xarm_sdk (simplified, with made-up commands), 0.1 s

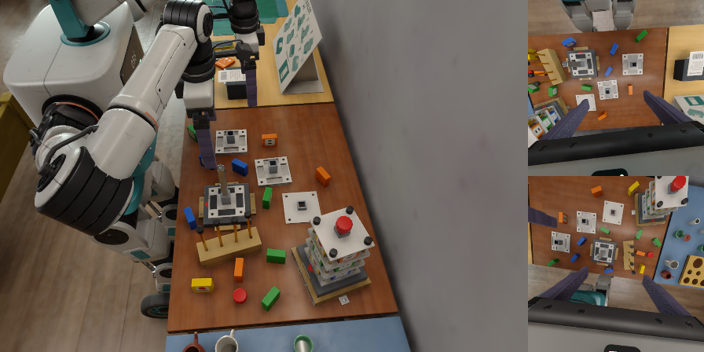R 316 -197 395, 0 0 -100, 0 -100 0, 128. L 411 50 338, 1 2 -100, -7 100 1, 128. Base. Camera 391 -721 931, 5 61 -79, 100 -9 -1
right.set_servo_cartesian([316.5, -196.7, 394.9, -180.0, 0.0, 0.0])
right.set_gripper_position(850)
left.set_servo_cartesian([411.3, 50.2, 337.5, 179.2, 0.8, -175.9])
left.set_gripper_position(850)
base.move(0.0, 0.0, 0.0)

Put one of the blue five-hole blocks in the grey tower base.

right.set_servo_cartesian([316.6, -196.8, 394.9, -180.0, 0.0, 0.0])
left.set_servo_cartesian([378.1, 50.9, 308.5, 177.8, 2.0, -167.9])
left.set_gripper_position(584)
